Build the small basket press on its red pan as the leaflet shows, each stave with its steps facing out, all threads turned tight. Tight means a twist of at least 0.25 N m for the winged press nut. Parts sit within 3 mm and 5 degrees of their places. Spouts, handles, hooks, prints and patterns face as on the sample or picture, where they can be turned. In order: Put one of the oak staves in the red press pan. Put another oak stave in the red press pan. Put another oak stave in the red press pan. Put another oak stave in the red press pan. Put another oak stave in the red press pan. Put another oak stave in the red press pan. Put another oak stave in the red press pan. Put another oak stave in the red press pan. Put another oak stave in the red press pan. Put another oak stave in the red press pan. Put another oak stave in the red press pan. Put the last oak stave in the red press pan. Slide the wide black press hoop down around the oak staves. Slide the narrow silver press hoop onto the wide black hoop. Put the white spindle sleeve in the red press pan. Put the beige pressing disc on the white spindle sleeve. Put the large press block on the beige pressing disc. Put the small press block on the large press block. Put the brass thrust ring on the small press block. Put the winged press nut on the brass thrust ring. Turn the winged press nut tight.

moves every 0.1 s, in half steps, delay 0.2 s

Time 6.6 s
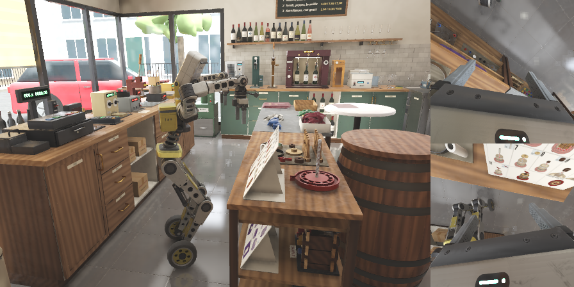C515 R532578654500600500520500402110e463536634 L514584845500600500480500598110e449542872

hold
R500494500 L500494500
R500482500e500482500 L500482500e500482500
R500466500e500464500 L500466500e500464500
R500454500e500456500 L500454500e500456500
R500448500e500454502 L500448500e502456498
R500454500e500458502 L500454500e500458500
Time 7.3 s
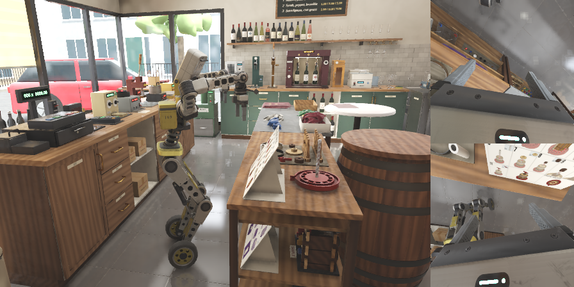C515 R532573654500600500520500402110e463532634 L514578845500600500480500598110e449538872

R500462500e500460500 L500460500e500460500
R500468500e500462498 L500468500e498462502
R500478500e499470496 L500478500e498468502
hold
hold
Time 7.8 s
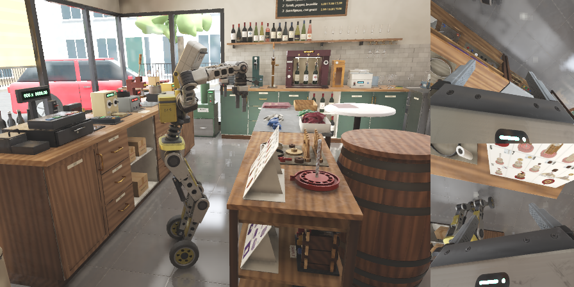C515 R532561654500600500520500402110e463521635 L514567845500600500480500598110e449526872

hold
hold
hold
B500500498
L500500500 B500500491
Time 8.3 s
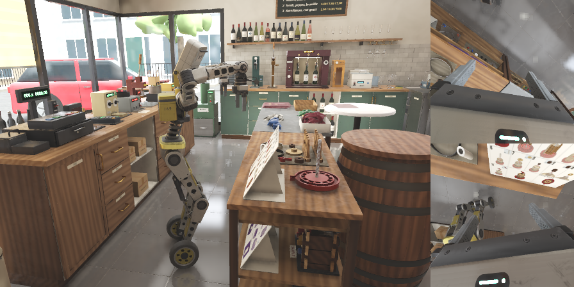C515 R532561654500600500520500402110e463519634 L514566845500600500480500598110e449524872

B500500480
R500500498 B500500469
L502500498 B500500459
R498500498 B500500450
B500500441
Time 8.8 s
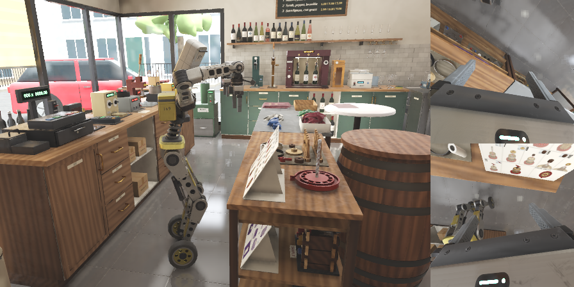C515 R525561647500600500513500401110e457519633 L521566839500600500487500599110e455525871

B500500434
B500500429
L502500498 B500500426
B500500423
B500500422
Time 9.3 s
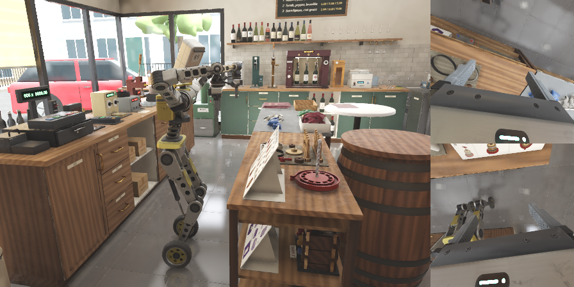C515 R497561629500600500489500401110e429519631 L540566815500600500511500599110e483524863

B500500423
B500500426
B500500430
B500500436
B500500443
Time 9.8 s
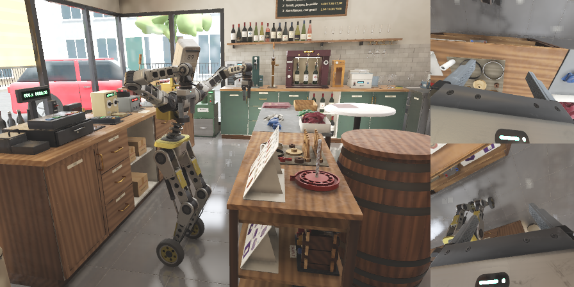C515 R459561616500600500461500408110e395519637 L554566782500600500539500592110e514524844

L500500502 B500500451
B500500460
L500500502 B500500471
R502500500 B500500481
L500500502 B500500491
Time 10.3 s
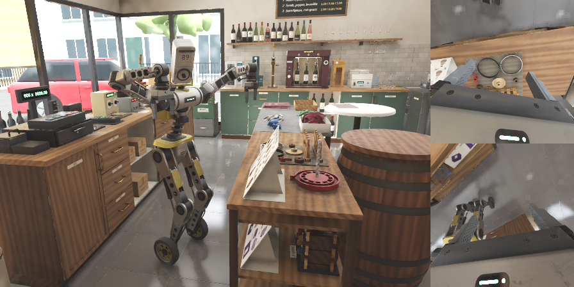C515 R433561614500600500444500417110e372519648 L558566758500600500556500583110e532524826

R502498500 L500500502 B503500494
B508500486
L500500500 B514500474
R500502498 B520499462
L502500498 B526499452
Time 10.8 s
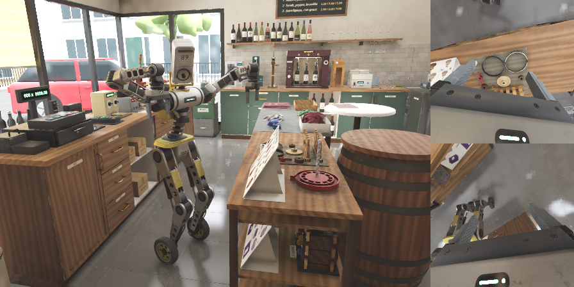C515 R428561613500600500439500420110e369519651 L560566751500600500561500580110e537525820

L501500496 B530498443
R500502498 B534498436
B537498430
B539498426
R500500500 B540497423
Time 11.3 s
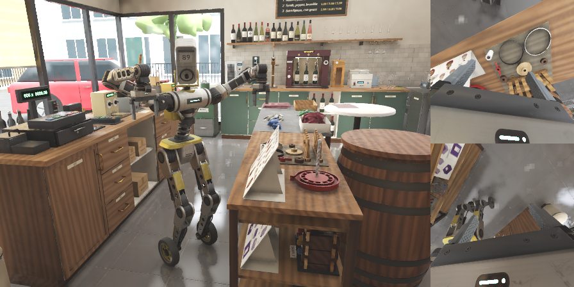C515 R411561606500600500424500435110e362519656 L570566714500600500576500565110e559524789

B540497423
L498500498 B540497424
B538497427
L500500500 B536497432
B532498439
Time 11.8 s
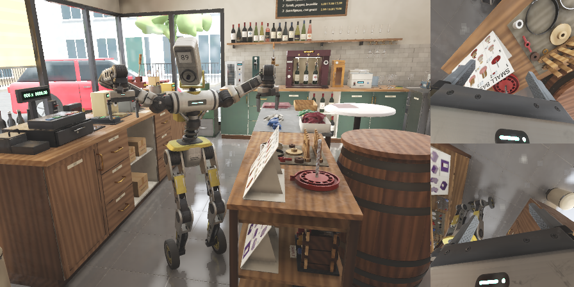C515 R387561604500600500409500459110e353519665 L570566661500600500591500541110e581524736

B528499447
B523499456
R502498502 B518499465
L500500502 B512500476
R500500500 L501500504 B506500488
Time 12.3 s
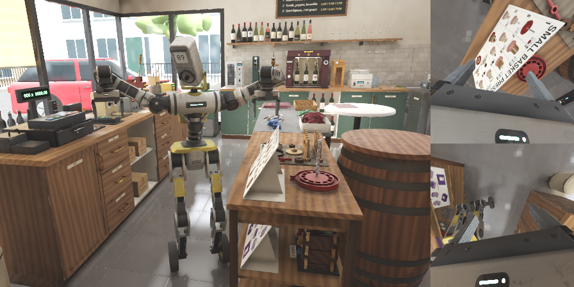C515 R369561606500600500402500479110e349519674 L560566625500600500598500521110e587524693

R502500500 L503500505
hold
hold
R500500500
hold
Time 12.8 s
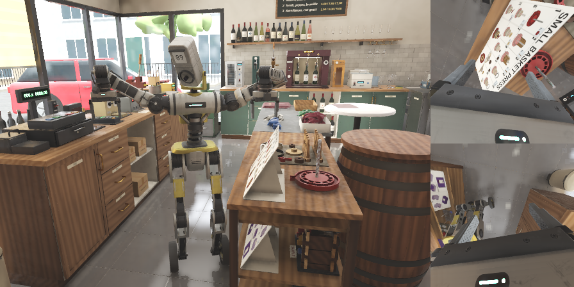C515 R367561607500600500402500482110e349519676 L558566620500600500598500518110e587525685

hold
L500480500
L502462500
L517464503500492498500
L536480505500482498495
L557496509498468498500
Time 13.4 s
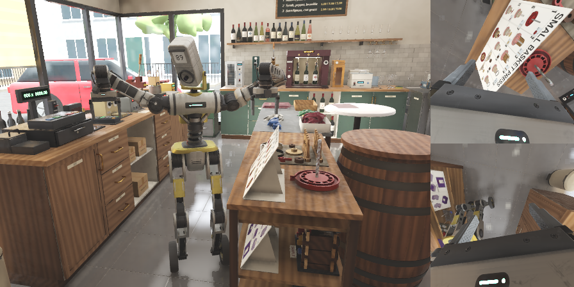C515 R367561607500600500402500482110e349519676 L559561620500600500598500518110e587523684

L572510514498456498490
L575516519498446500500
L572518522499440504492
L566518523499436506500
L558518525498436509493
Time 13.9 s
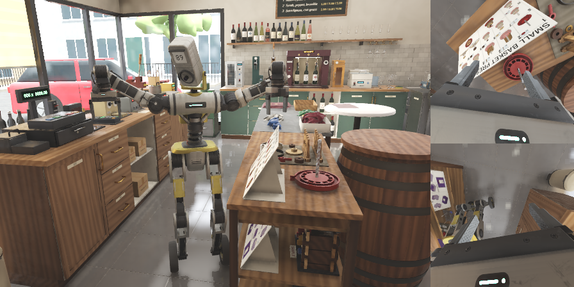C515 R367561607500600500402500482110e349519676 L576562623500600498584501554087e590529690

L552518524494436511500
L550518522495436513493
L548516523493438516500
L544516524492438518494e510558531
L542518524490438520500
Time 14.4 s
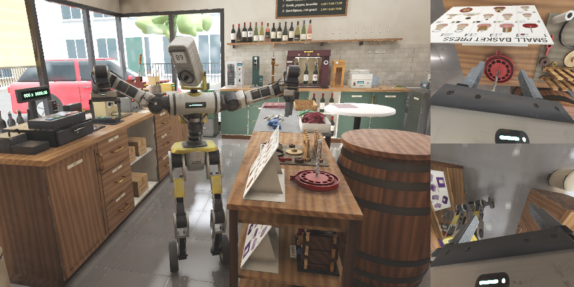C515 R367561607500600500402500482110e349519676 L591567629491599493536510593073e594540699

L542518524488438521495
L540516524486438521500
L538516525486440521494
L540518526484440522500
L541518528484440522493
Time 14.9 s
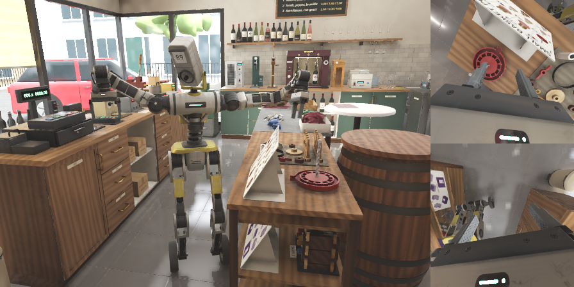C515 R367561607500600500402500482110e349519676 L603572636481595473475522594056e596555709

L541518532482440522500
L542518534482440520493e477556548
L543522540482442520500
L546522546482442520491
L550526553483444518500
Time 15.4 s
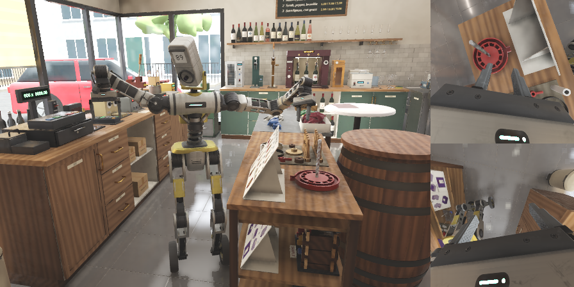C515 R367561607500600500402500482110e349519676 L615577644485584448424524561042e592572720

L552532563487450515497e464554534
L552540583497466513500e468536533
L551548600504486511500e476504540
L546552611510496510500e480478549
L537552617514500509500e482466549
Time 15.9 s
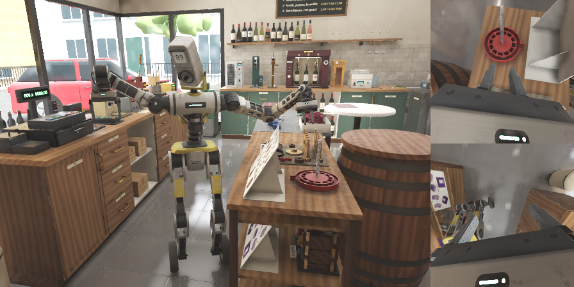C515 R367561607500600500402500482110e349519676 L629586663497577436403514521030e583585731

L529552619516500509500e483460546
L520552614514500509500e483456544
L512548598512500508500e486468531
L505542574509500506500e490484519
L500540541
